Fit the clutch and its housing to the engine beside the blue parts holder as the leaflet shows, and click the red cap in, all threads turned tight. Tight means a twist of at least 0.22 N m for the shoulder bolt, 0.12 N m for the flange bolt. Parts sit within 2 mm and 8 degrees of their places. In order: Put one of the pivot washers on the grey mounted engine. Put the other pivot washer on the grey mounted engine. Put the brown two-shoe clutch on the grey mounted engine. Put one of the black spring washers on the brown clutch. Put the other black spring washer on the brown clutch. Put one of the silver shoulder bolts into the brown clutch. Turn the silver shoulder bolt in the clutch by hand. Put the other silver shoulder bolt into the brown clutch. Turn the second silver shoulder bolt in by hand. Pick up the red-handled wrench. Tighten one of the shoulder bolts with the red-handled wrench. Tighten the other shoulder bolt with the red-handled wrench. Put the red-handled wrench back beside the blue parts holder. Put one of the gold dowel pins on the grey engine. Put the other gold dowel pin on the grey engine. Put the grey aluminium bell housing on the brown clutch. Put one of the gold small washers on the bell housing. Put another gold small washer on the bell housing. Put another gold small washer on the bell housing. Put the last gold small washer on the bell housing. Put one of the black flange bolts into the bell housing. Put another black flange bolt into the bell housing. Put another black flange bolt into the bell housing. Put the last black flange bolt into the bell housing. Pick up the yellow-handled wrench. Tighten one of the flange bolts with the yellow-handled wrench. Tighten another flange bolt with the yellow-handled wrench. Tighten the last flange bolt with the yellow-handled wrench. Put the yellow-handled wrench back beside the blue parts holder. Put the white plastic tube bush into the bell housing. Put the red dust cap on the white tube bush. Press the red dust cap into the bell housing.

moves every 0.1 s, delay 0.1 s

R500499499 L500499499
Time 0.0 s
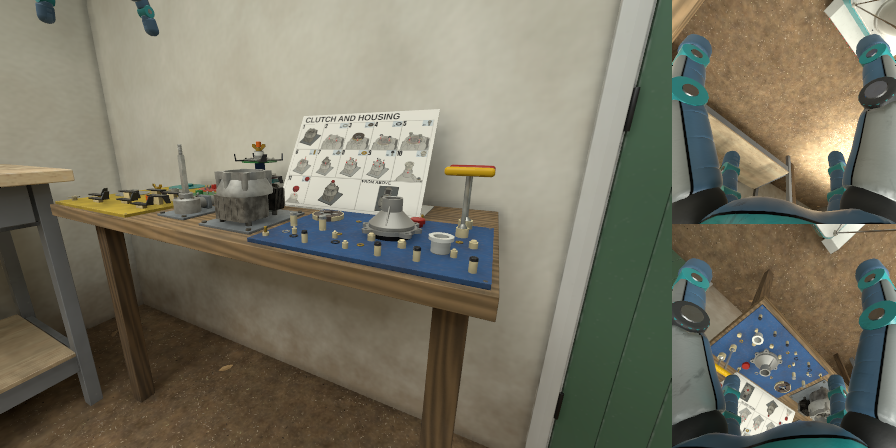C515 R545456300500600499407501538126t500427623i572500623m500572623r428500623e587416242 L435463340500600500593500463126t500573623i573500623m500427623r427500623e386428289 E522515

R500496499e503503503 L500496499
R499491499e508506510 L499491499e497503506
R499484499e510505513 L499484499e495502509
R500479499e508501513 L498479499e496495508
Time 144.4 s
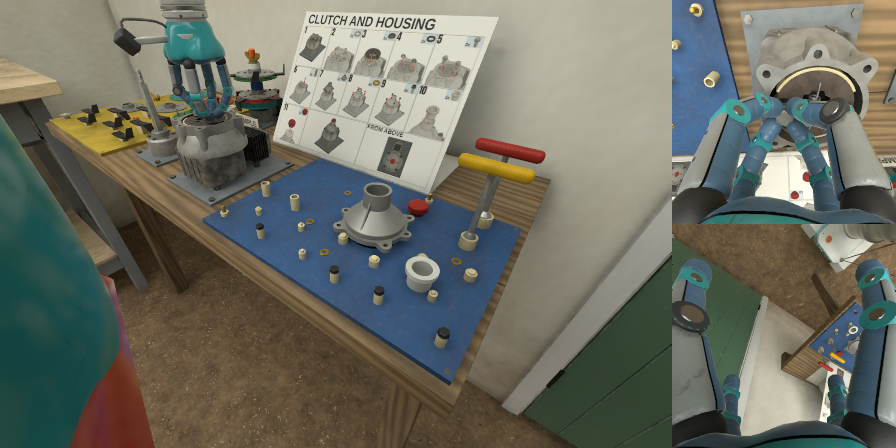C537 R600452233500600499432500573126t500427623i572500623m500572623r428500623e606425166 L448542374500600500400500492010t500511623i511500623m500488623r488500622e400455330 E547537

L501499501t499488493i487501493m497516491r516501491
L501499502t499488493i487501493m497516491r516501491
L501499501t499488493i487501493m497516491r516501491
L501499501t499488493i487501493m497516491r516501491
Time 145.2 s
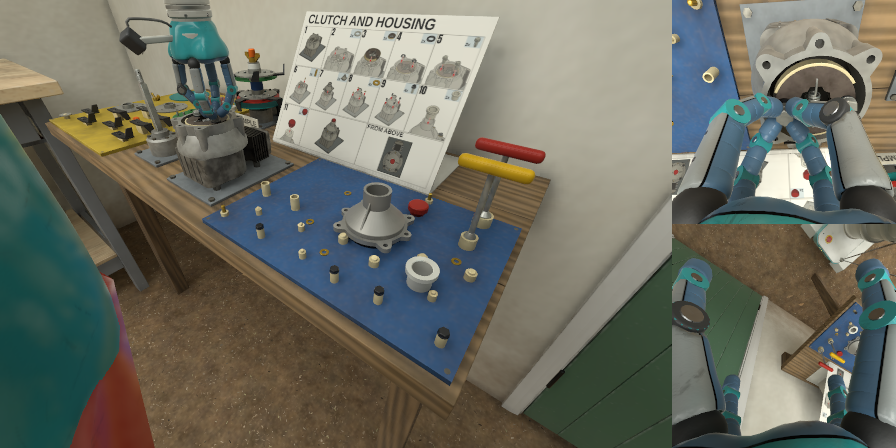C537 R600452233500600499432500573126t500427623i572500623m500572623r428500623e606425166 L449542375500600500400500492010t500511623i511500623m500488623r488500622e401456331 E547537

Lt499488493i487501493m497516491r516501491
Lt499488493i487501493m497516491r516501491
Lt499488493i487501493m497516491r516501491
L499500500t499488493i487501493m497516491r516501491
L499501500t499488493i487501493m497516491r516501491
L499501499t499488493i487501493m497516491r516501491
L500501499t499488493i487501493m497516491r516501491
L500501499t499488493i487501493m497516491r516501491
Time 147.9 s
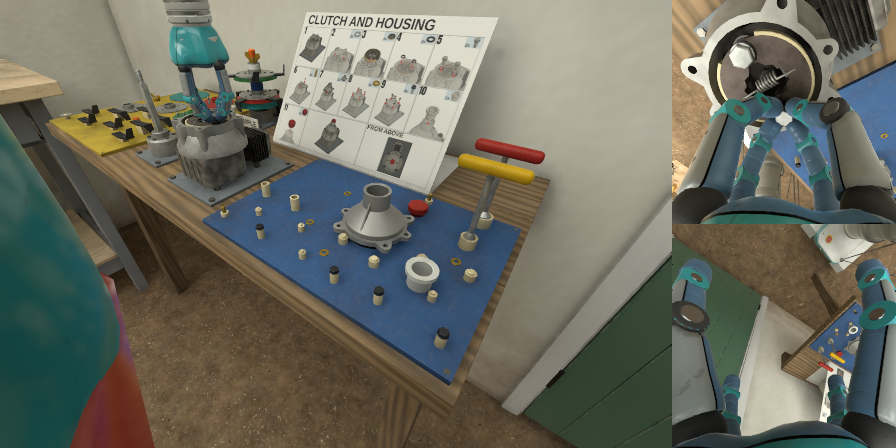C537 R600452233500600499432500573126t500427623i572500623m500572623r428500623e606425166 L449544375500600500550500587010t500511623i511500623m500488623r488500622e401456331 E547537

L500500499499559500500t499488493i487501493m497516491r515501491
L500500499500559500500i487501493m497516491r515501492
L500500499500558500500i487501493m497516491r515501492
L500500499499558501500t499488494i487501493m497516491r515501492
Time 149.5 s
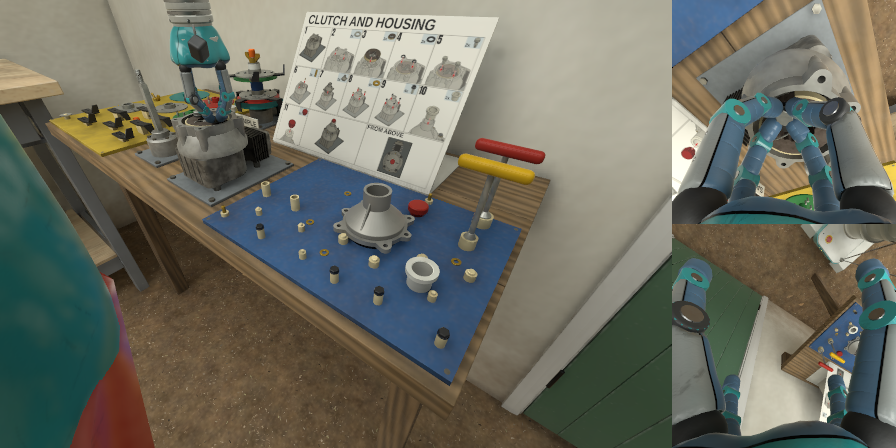C537 R600452233500600499432500573126t500427623i572500623m500572623r428500623e606425166 L449544375500600500462500408010t500511623i511500623m500488623r488500623e401457331 E547537

Lt499488493i487501493m497516490r515501491
Lt499491495i490501495m498512493r512501494
Lt500497498i497500498m499504498r504500498
Lt500501500i501500500m500499500r499500500
Lt500502500i502500500m500498500r498500500
Lt500503500i503500500m500497500r497500500
Lt500503500i503500500m500497500r497500500
hold
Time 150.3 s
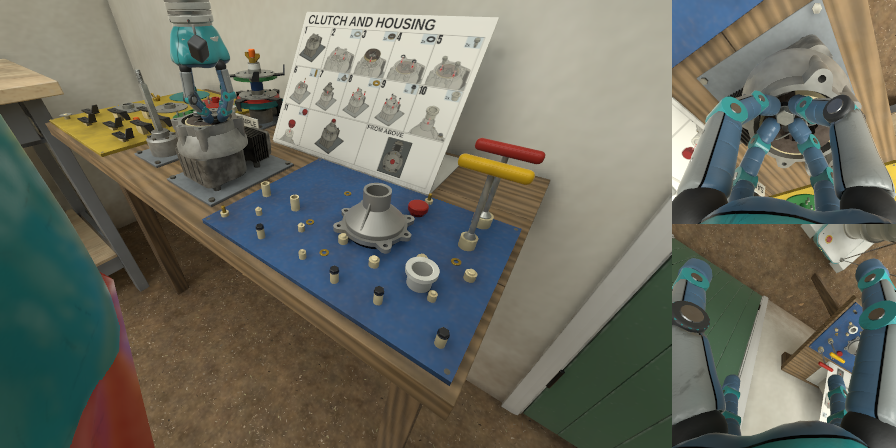C537 R600452233500600499432500573126t500427623i572500623m500572623r428500623e606425166 L449544375500600500462500407016t500515623i514500623m500485623r485500623e401457331 E547537

Li502500500
L499499499500498500500t500501500i502500500
L499498499500488500500
L499497500500475500500
L500497500500460500500
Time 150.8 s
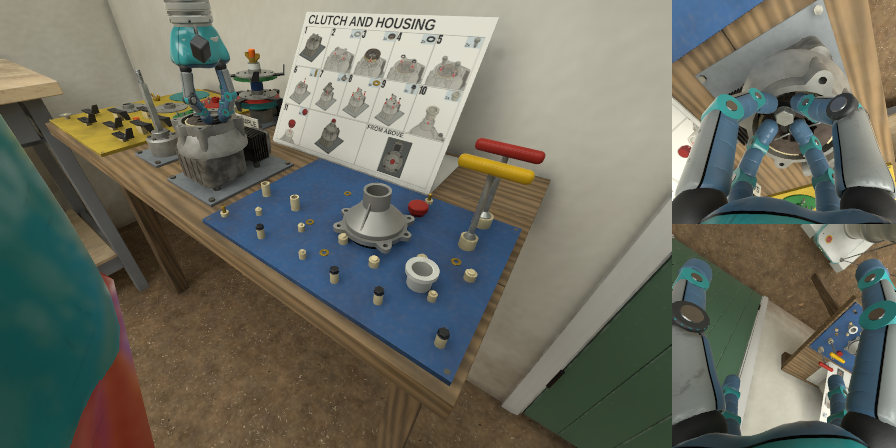C537 R600452233500600499432500573126t500427623i572500623m500572623r428500623e606425166 L449544375500600500469500405020t500517623i516500623m500483623r483500623e400457331 E547537

L500498499501449500500
L499499499501444500500
L499499500501442499500e501497500
L499499500501441499500
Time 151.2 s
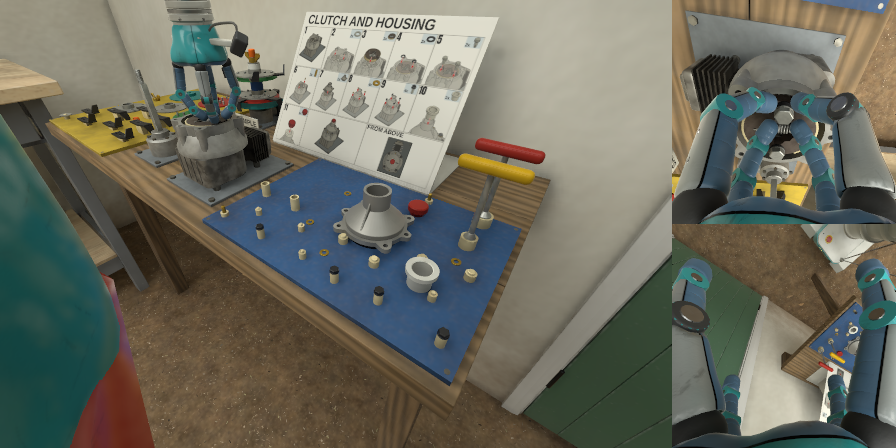C537 R600452233500600499432500573126t500427623i572500623m500572623r428500623e606425166 L449543375500600500537500407020t500517623i517500623m500483623r483500623e400457331 E547537

L500498500501441499500
L500499499500442499500
L500499500500442499500
L500499500501442499500
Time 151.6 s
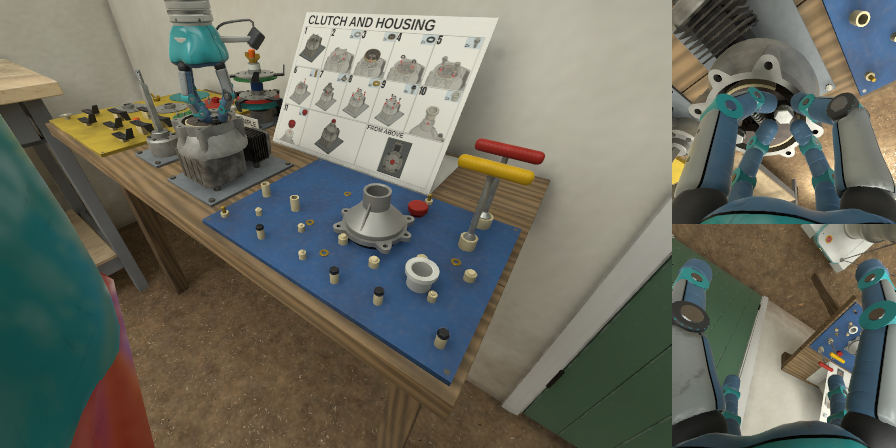C537 R600452233500600499432500573126t500427623i572500623m500572623r428500623e606425166 L449543375500600500595500468020t500517623i517500623m500483623r483500623e401457331 E547537

L499499499501442500500
L499499499500442500500
L500499500500441499500
L500498500501441499500
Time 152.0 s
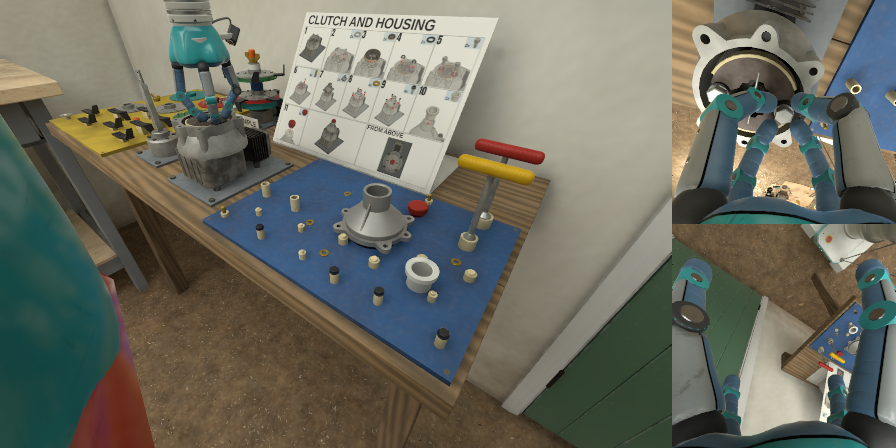C537 R600452233500600499432500573126t500427623i572500623m500572623r428500623e606425166 L449544375500600500586500550020t500517623i517500623m500483623r483500623e401457331 E547537

L500498499501442500500
L500499499501442500500
L499499500501442499500
L499499500500442499500
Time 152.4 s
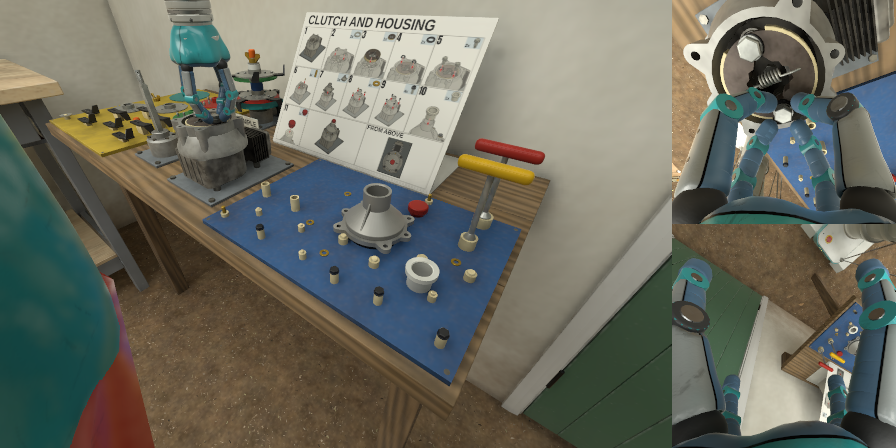C537 R600452233500600499432500573126t500427623i572500623m500572623r428500623e606425166 L449543375500600500518500598020t500517623i517500623m500483623r483500623e401457331 E547537

L499499499500441499500
L500499499501441500500
L500498500501442500500
L500499500500442499500
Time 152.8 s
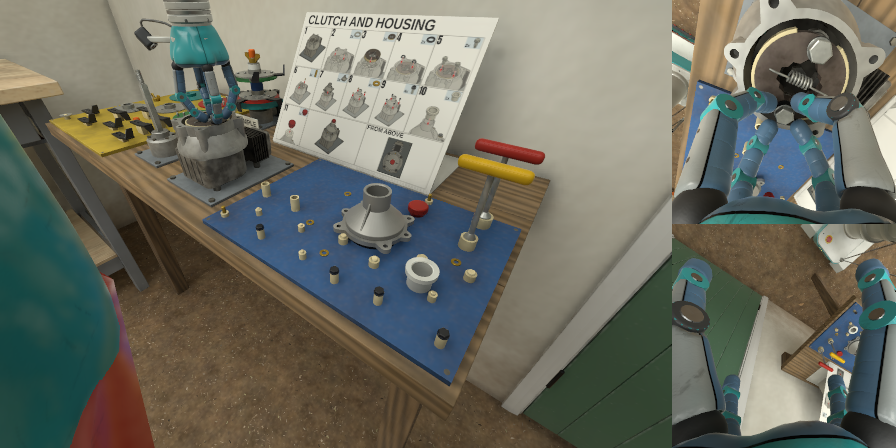C537 R600452233500600499432500573126t500427623i572500623m500572623r428500623e606425166 L449544375500600500437500577020t500517623i517500623m500483623r483500623e401457331 E547537

L499499500500444499500e503497501
L500500500500454499500
L501500500501466500500
L499501499500481500500
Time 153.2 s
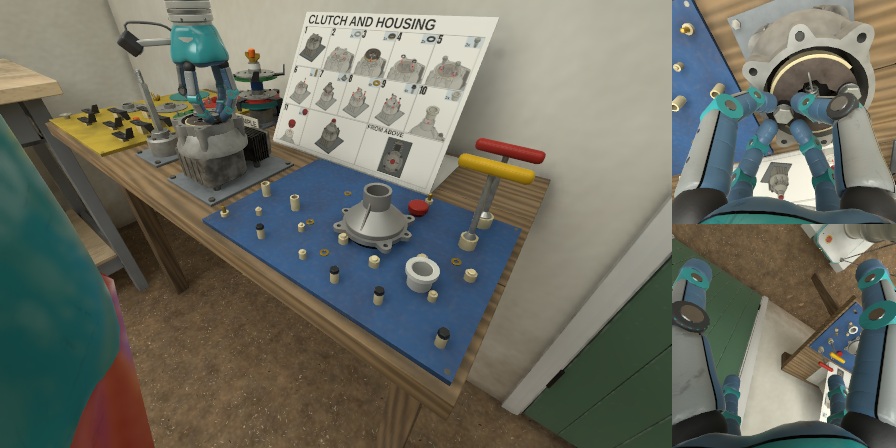C537 R600452233500600499432500573126t500427623i572500623m500572623r428500623e606425166 L450543375500600500401500510020t500517623i517500623m500483623r483500623e401456332 E547537

L499499499500494500500
Lm500499500
hold
Lt500496500i496500500m500504500r504500500
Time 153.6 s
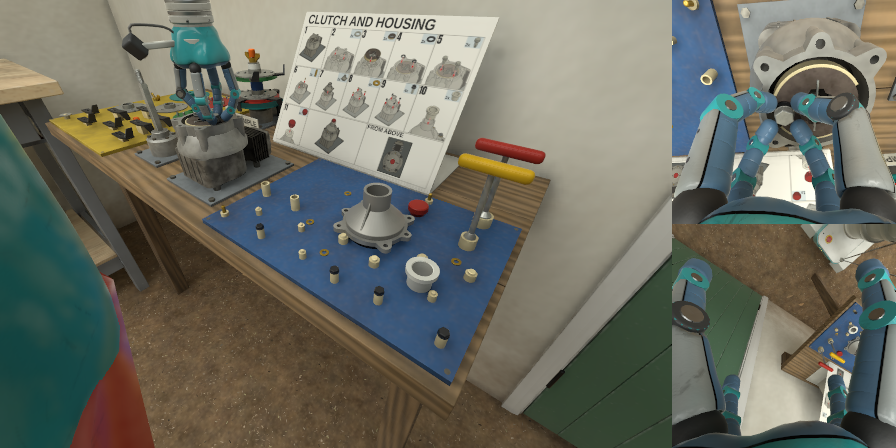C537 R600452233500600499432500573126t500427623i572500623m500572623r428500623e606425166 L449544375500600500400500493021t500517623i517500623m500483623r483500623e401456332 E547537

Lt500495500m500505500r505500500
Lt500495500i495500500m500505500r505500500
Lt500499500i495500500m500505500r505500500
Lt500498499i498500499m500503499r503500499
Lt500494497i493500496m500508496r507500496
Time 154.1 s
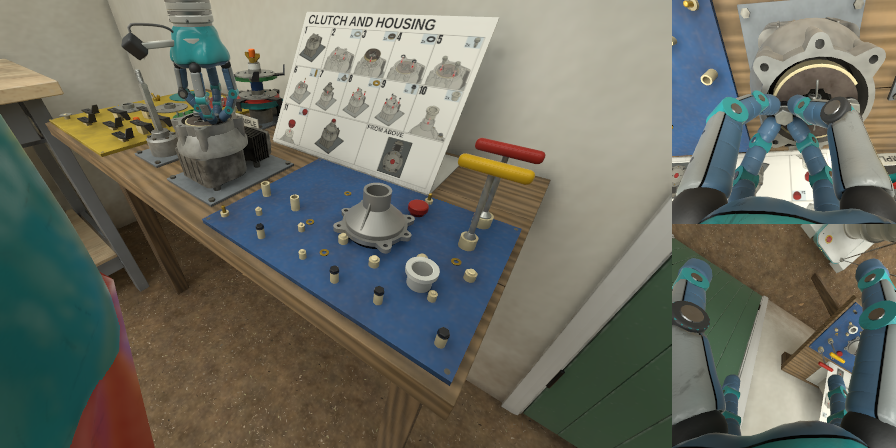C537 R600452233500600499432500573126t500427623i572500623m500572623r428500623e606425166 L449544375500600500400500494014t500514624i513500624m500487624r487500624e401456332 E547537

Lt500490495i489500493m500512493r512500493
hold
L499500499500502500500i490500495
L499499499500512500500r510500495
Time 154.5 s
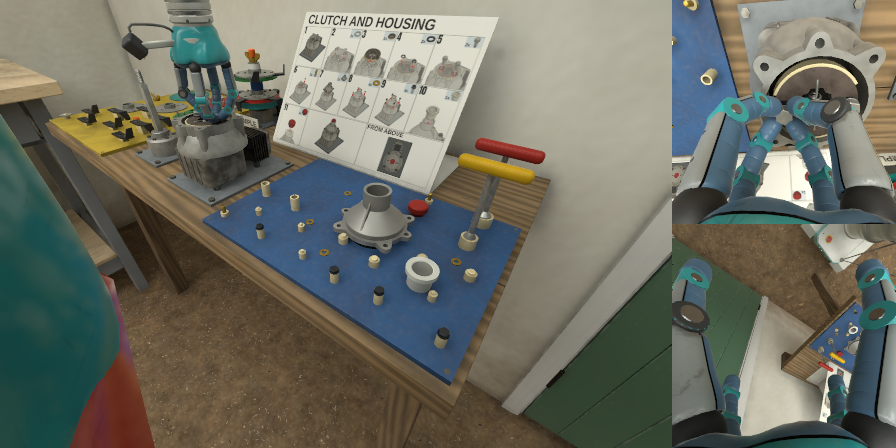C537 R600452233500600499432500573126t500427623i572500623m500572623r428500623e606425166 L449544375500600500400500494011t500513623i512500622m500488623r489500623e401456332 E547537

L500499499500525500500
L500499499499540500500
L499499499499551501500
L500499500500556501500
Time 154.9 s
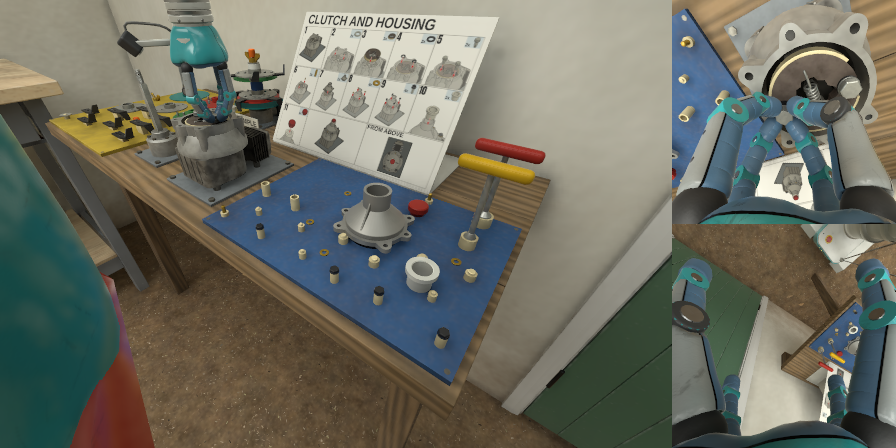C537 R600452233500600499432500573126t500427623i572500623m500572623r428500623e606425166 L449544375500600500407500538011t500513623i512500622m500488623r489500623e401456332 E547537

L500499499500558500500
L499499499499559500500
L499499500499559501500
L500499500500558501500
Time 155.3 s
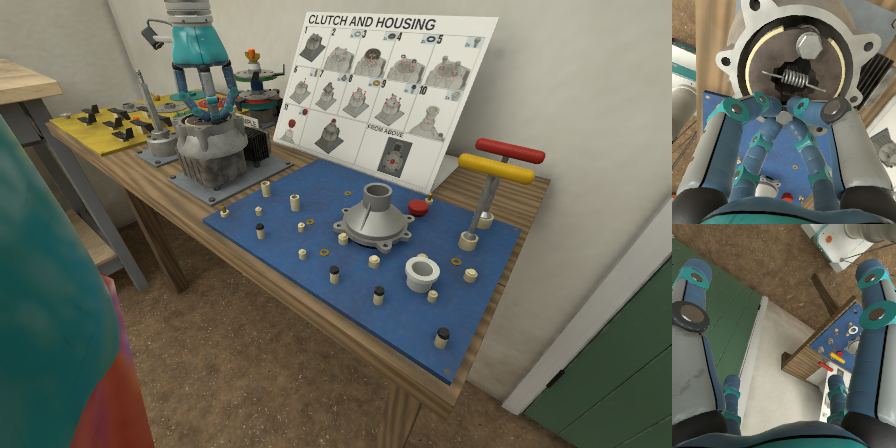C537 R600452233500600499432500573126t500427623i572500623m500572623r428500623e606425166 L449544375500600500468500595011t500512623i512500622m500488623r489500623e401456331 E547537

L500499500500558500500
L499499500500559500500
L499499500500559500500
L500499500500558501500
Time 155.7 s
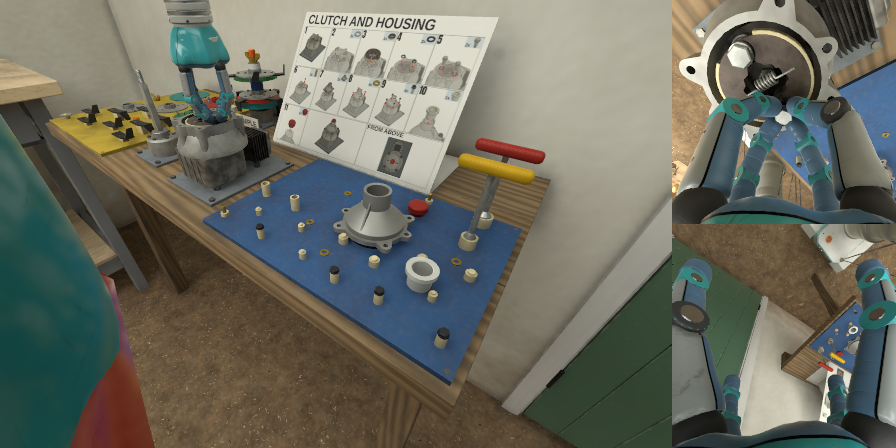C537 R600452233500600499432500573126t500427623i572500623m500572623r428500623e606425166 L449544375500600500551500586011t500512623i512500622m500488623r489500623e401457331 E547537

L500499500499558501500
L500499500499559501500
L500499500500559500500
L500499500500559500500
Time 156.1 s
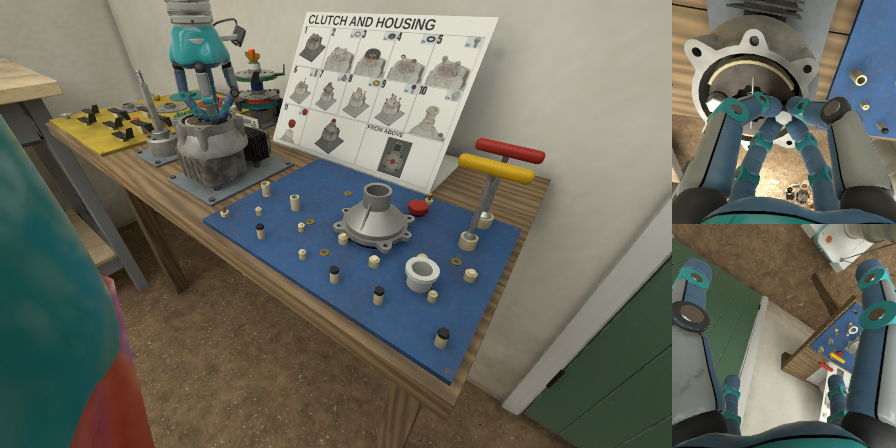C537 R600452233500600499432500573126t500427623i572500623m500572623r428500623e606425166 L449544375500600500599500517011t500512623i512500622m500488623r489500623e401457332 E547537

L500499500499558500500
L500499500499558501500
L500499500500559501500
L500499500500559500500
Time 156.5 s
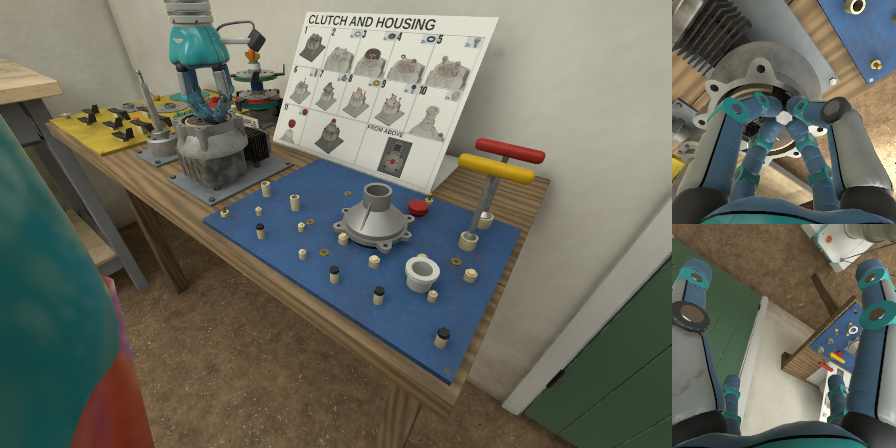C537 R600452233500600499432500573126t500427623i572500623m500572623r428500623e606425166 L449544375500600500577500437011t500512623i512500622m500488623r489500623e401457332 E547537

L500499500499558500500
L500499500499558501500
L500499499500556501500
L500499499500546500500e501497500
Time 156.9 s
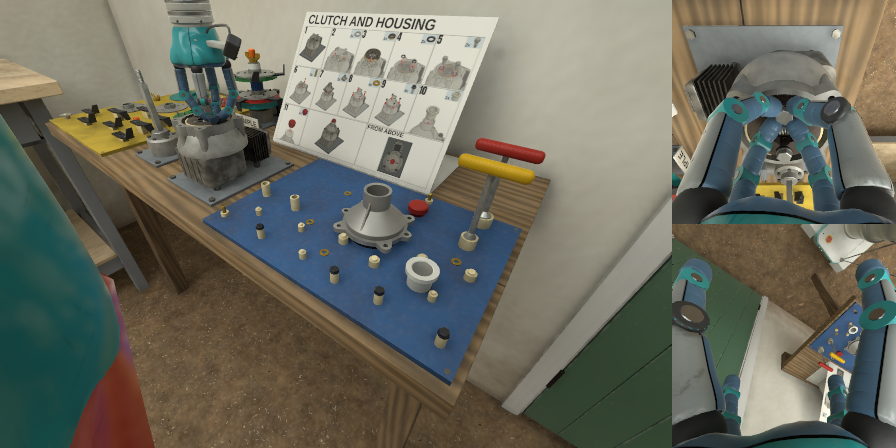C537 R600452233500600499432500573126t500427623i572500623m500572623r428500623e606425166 L449544375500600500502500400011t500512623i512500622m500488623r489500623e401458332 E547537

L500499499500534500500
L500498499500519500500
hold
hold
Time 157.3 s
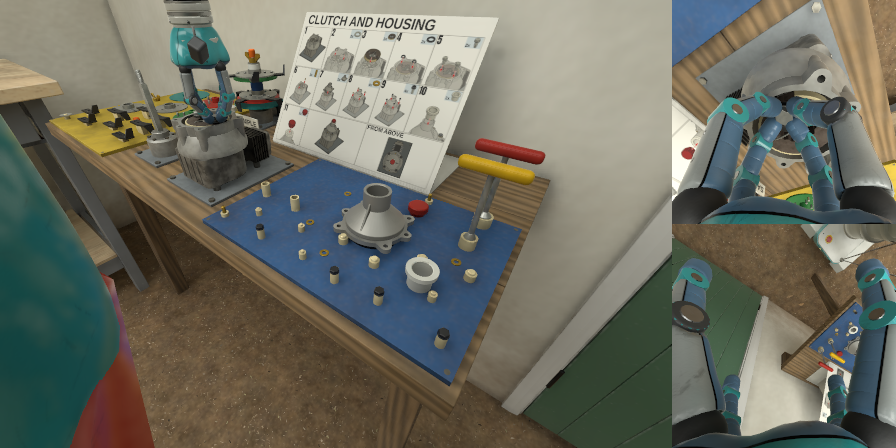C537 R600452233500600499432501573126t500427623i572500623m500572623r428500623e606425166 L449544375500600500461500408011t500512623i512500622m500488623r489500623e401457331 E547537

Li491501495r509501495
Lt500494497i493501497m500509496r507501497
Lt500498499i498500499m500503499r503500499
Lt500501500i501500500m500499500r499500500
L500499500t500502500i502500500m500498500r498500500
Lt500503500i503500500m500497500r497500500
Lt500503500i503500500
Li502500500m500498500
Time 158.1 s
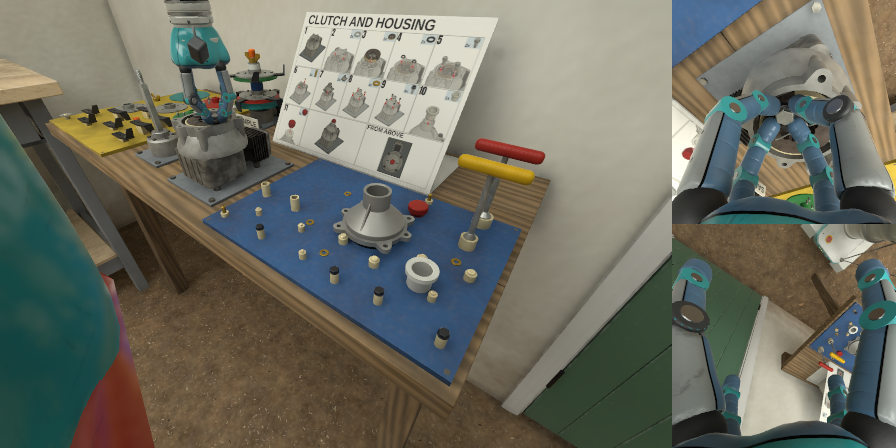C537 R600452233500600499432500573126t500427623i572500623m500572623r428500623e606425166 L449544375500600500462500408016t500515623i514500623m500486623r486500623e401457332 E547537

Lr498500500
L499498499500498500500m500499500
L499498499500488500500i501500501
L499497500500475500500
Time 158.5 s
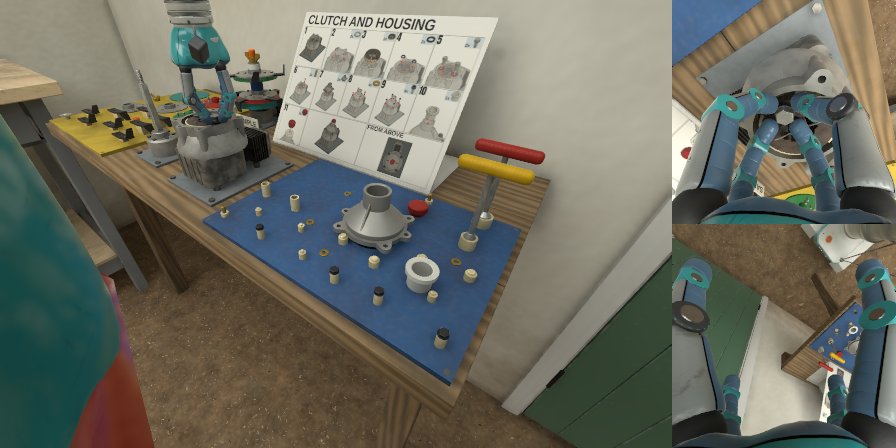C537 R600452233500600499432500573126t500427623i572500623m500572623r428500623e606425166 L449544375500600500465500407020t500517623i516500623m500484624r484500623e401457331 E547537

L500497500500460500500
L500498499500449499500
L499499499501443499500
L499499500501442500500
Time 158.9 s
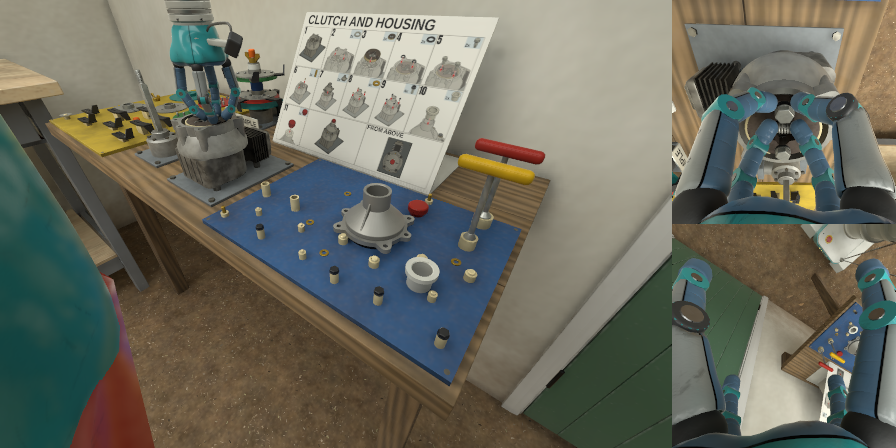C537 R600452233500600499432500573126t500427623i572500623m500572623r428500623e606425166 L449543375500600500526500403020t500517623i517500624m500483624r483500623e401457331 E547537

L500499500501442500500
L500499500501442499500
L500499499501442499500
L499498499500441499500
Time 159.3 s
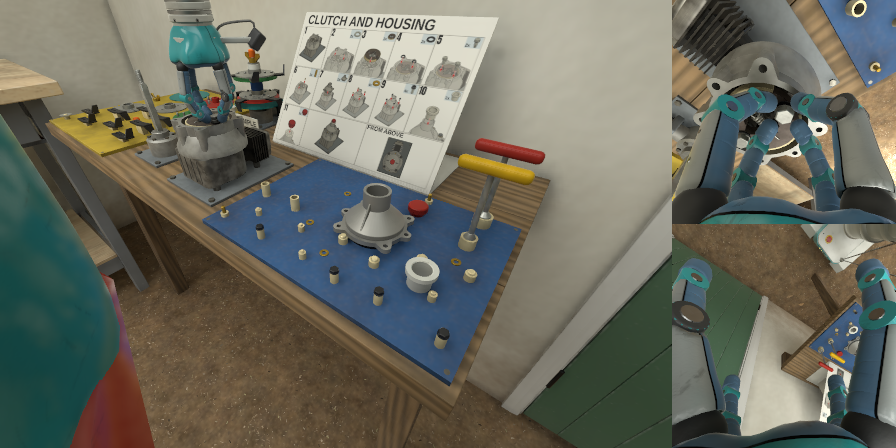C537 R600452233500600499432500573126t500427623i572500623m500572623r428500623e606425166 L449544375500600500590500457020t500517623i517500624m500483624r483500623e401457331 E547537

L499498499500441499500
L499499500501442499500
L500499500501442500500
L500499500500442500500
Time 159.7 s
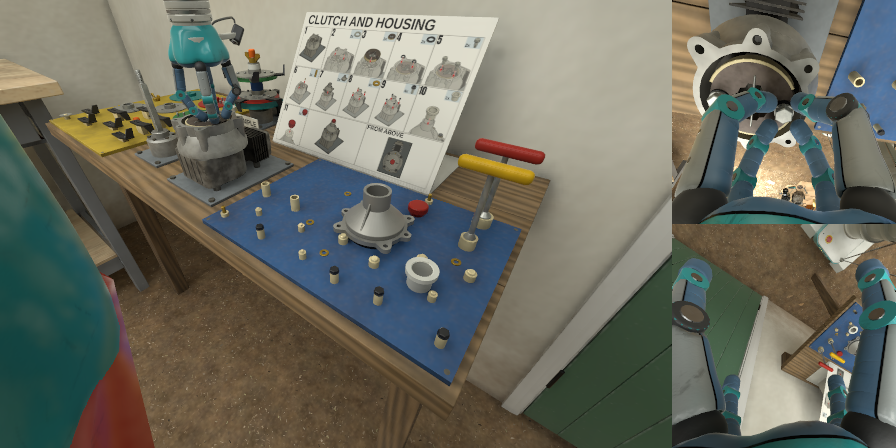C537 R600452233500600499432500573126t500427623i572500623m500572623r428500623e606425166 L449543375500600500591500540020t500517623i517500624m500483624r483500623e400457331 E547537

L500499499500442499500
L500499499501441499500
L500498499501441500500
L499498500501442500500
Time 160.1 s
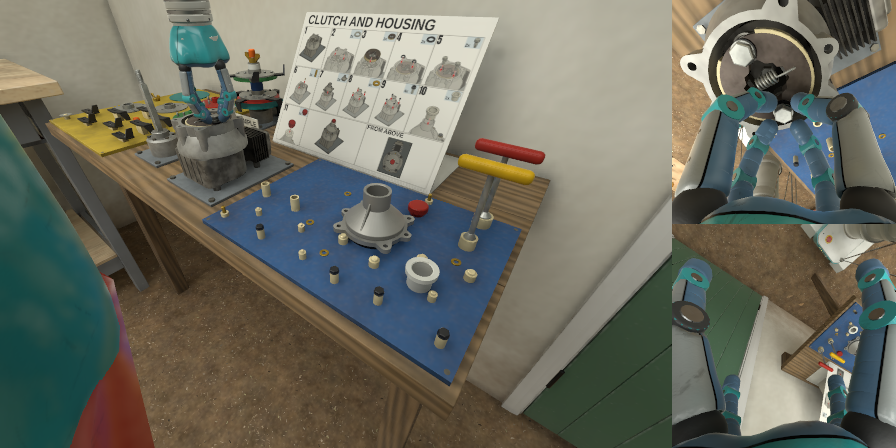C537 R600452233500600499432500573126t500427623i572500623m500572623r428500623e606425166 L449543375500600500528500596020t500517623i517500624m500483624r483500623e400457331 E547537

L499499500500442499500e503497501
L499499500500442499500
L500498500501442499500
L499499499501441500500
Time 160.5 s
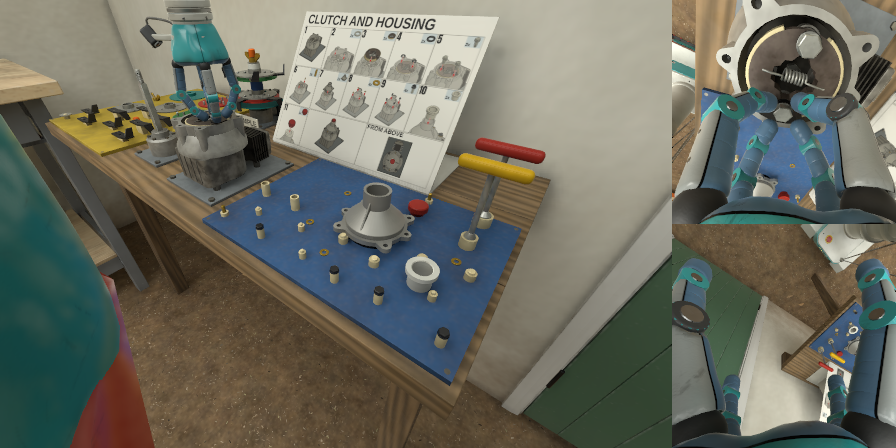C537 R600452233500600499432500573126t500427623i572500623m500572623r428500623e606425166 L449543375500600500446500584020t500517623i517500624m500483624r483500623e401456331 E547537

L500499499500442500500
L500499499500444499500
L500500500500454499500
L499501500500466500500
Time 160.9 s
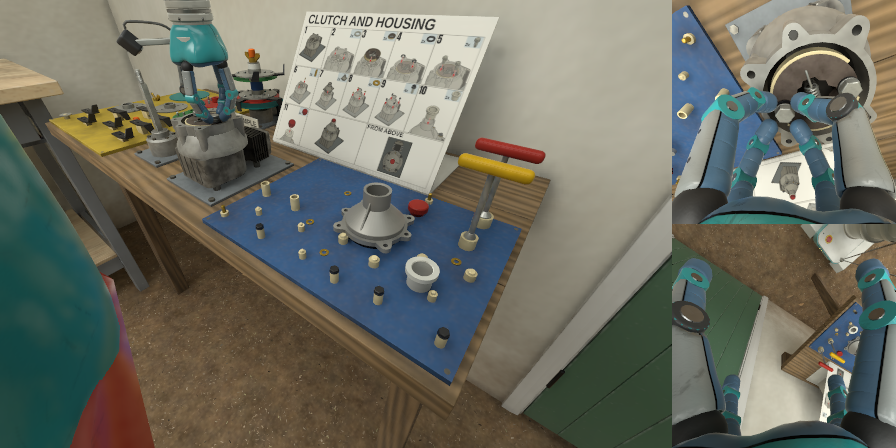C537 R600452233500600499432500573126t500427623i572500623m500572623r428500623e606425166 L449543375500600500401500517020t500517623i517500624m500483624r483500623e401456331 E547537

L499500500500481500500
hold
L500499499
hold
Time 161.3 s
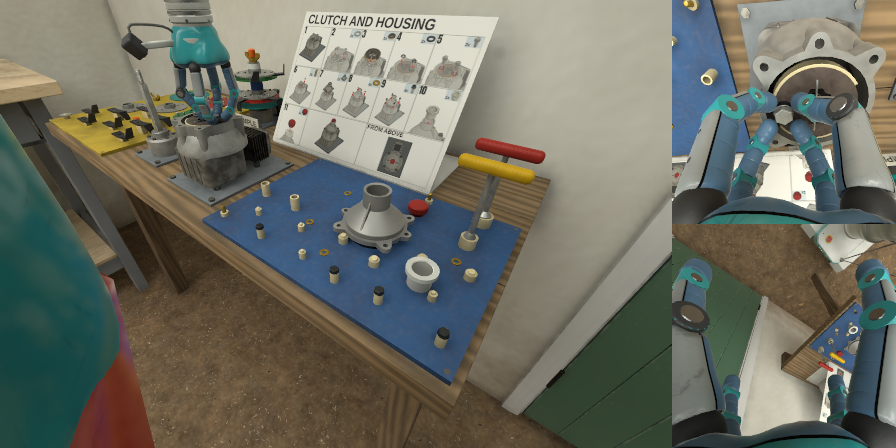C537 R600452233500600499432500573126t500427623i572500623m500572623r428500623e606425166 L449544375500600500400500494020t500517623i517500624m500483624r483500623e401456332 E547537

Lt500495500i495500500m500505500r504500500
Lt500494500i494500500m500506500r505500500
Lt500494500i494500500m500506500r505500500
Lt500499499i493500499m500502499r506500499
Lt500495497i494500496m500507496r505500497
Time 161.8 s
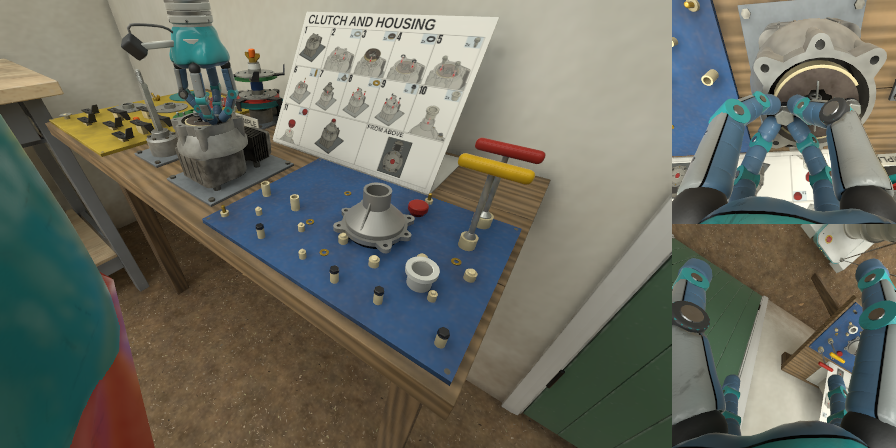C537 R600452233500600499432500573126t500427623i572500623m500572623r428500623e606425166 L449544375500600500400500494013t500513624i513500624m500487625r486500624e401456332 E547537

Lt500492495i490500493m500512493r510500494
L500499500500502500500t500490495i488500493m500513493r512500493
L500499500500512500500r511500494
L500499500500525500500i490500495
L500499500500540500500
